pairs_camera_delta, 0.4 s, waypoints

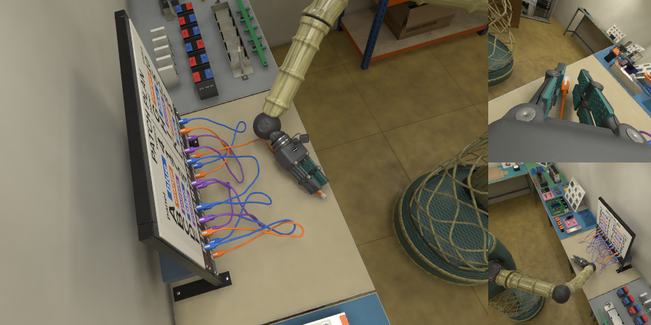R 217 64 960, 64 76 -11, -69 50 -52, 25. Base. Camera 1757, -12 -46 -88

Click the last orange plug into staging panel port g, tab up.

position x=+0 y=-1 z=+0 grip=-10 | base forward=+0 left=+0 turn_left=+0.0
